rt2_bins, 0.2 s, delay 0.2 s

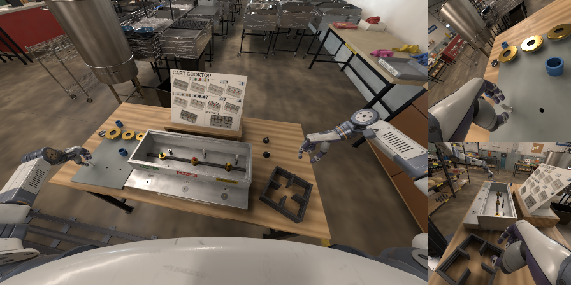R 441 -389 1012, -44 23 -87, 46 89 0, 17, tips 15 24 124, 15 70 125, 6 43 74, -10 40 66, -21 39 59. L 514 672 868, 0 0 -100, -94 -33 0, 26, tips 15 -26 124, 24 -67 125, 6 -67 125, -10 -40 66, -21 -39 60. Base. Head 0 52. Camera 125 0 1524, 62 0 -79, 0 -100 0

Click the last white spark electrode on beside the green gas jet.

0 128 128 128 128 128 128 210 128 128 128 128 128 128 128 128 128 128 128 128 128 128 128 128 128 124 128 128 128 217 128 126 129 128 131 128 128 131 128 128 128 128 128 128 128 128 128 128 128 128
